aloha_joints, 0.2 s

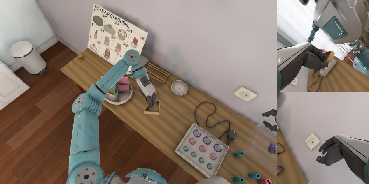R joints 48 69 -46 102 49 -26 28, 601 -354 210, 48 13 -87, 84 22 50, 18, tips 15 30 124, 24 63 126, 6 63 126. L joints 68 38 -44 78 122 -106 -76, 441 185 254, -19 -30 -93, 50 79 -36, 0, tips 15 -40 124, 23 -55 125, 7 -54 125. Torso joints 318. Base. Camera 139 120 923, 44 18 -88, 39 -92 1
[1.195, 0.666, -0.772, 1.358, 2.133, -1.847, -1.330, 0.00, 0.015, -0.040, 0.124, 0.023, -0.055, 0.125, 0.007, -0.054, 0.125, 0.837, 1.204, -0.810, 1.775, 0.850, -0.449, 0.483, 0.19, 0.015, 0.030, 0.124, 0.024, 0.063, 0.126, 0.006, 0.063, 0.126, 0.318, 0.000, 0.000, 0.000]

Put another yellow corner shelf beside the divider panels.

[1.192, 0.670, -0.770, 1.357, 2.135, -1.850, -1.336, 0.00, 0.016, -0.051, 0.121, 0.022, -0.050, 0.124, 0.006, -0.051, 0.123, 0.836, 1.201, -0.806, 1.782, 0.839, -0.458, 0.492, 0.19, 0.015, 0.030, 0.124, 0.024, 0.063, 0.126, 0.006, 0.063, 0.126, 0.318, 0.000, 0.015, -0.010]
